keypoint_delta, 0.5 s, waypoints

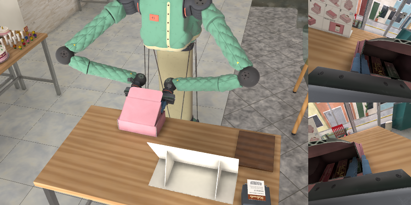R -242 1247 1632, -35 26 -90, -93 5 37, 14. L -37 1247 1556, -32 27 -91, -95 -5 32, 2. Base. Camera 1346, -4 61 79, 100 6 0

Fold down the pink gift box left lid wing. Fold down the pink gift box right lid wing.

R506494515505503499496503503 L501502500503499498495498501 B500500500
